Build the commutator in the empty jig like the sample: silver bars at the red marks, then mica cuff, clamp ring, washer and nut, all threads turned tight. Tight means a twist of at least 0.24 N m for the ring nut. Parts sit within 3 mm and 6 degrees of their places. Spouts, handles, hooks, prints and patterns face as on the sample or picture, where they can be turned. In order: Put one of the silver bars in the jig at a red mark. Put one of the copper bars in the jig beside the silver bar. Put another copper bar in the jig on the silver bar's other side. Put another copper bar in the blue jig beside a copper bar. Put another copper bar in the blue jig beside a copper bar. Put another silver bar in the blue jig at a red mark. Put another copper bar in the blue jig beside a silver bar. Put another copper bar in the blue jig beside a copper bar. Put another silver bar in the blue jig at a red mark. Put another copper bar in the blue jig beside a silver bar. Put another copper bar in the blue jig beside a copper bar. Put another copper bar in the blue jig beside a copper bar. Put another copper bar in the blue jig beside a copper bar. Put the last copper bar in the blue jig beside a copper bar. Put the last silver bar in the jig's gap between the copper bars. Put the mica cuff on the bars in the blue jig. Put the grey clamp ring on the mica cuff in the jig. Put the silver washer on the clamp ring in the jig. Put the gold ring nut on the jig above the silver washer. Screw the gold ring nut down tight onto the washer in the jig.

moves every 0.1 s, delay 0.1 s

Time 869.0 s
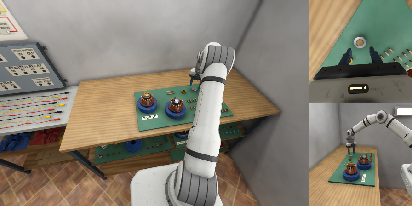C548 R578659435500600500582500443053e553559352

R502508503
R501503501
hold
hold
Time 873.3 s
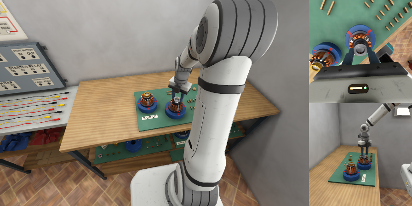C548 R535638384500600501583500444041e532522310

hold
R500500500
R500502500
R500504500
R500505500
R500505500
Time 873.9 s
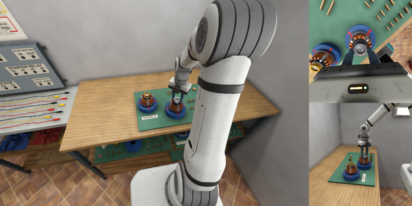C548 R535639384500600501583500444041e532523310

R500505500
R500505500
R500505500
R500504500
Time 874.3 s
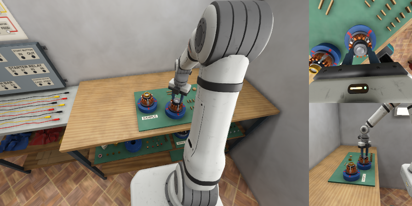C548 R535641384500600501583500444041e532523312

R500504500
R500504500
hold
hold
